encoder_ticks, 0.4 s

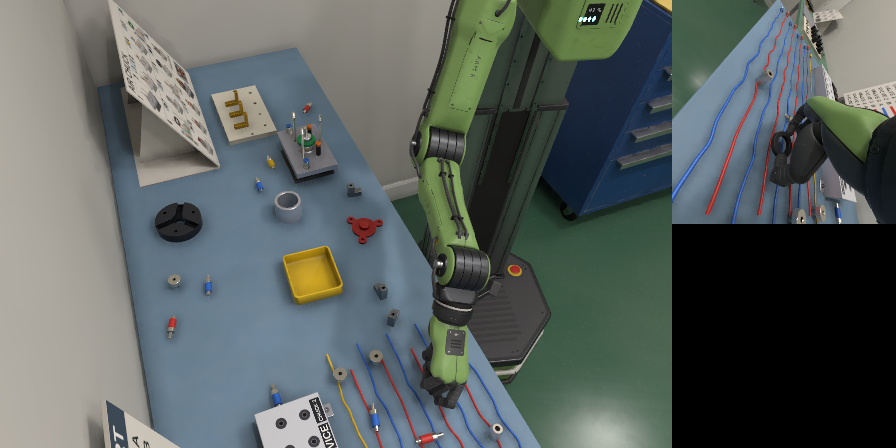R joints 15 17 79 -57 -6, 574 -341 26, 0 -34 -94, 100 1 0, 20, tips 17 22 107, 17 70 108, 6 44 65, -10 42 57. Torso joints 830. Base. Camera 970 -551 927, -65 7 -76, 10 99 1
2223,2237,2951,1401,1976,20,17,22,107,17,70,108,6,44,65,-10,42,57,830,0,0,2048

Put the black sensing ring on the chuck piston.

2223,2237,2953,1399,1977,5,17,25,106,18,65,107,6,44,65,-10,41,58,873,0,0,2048
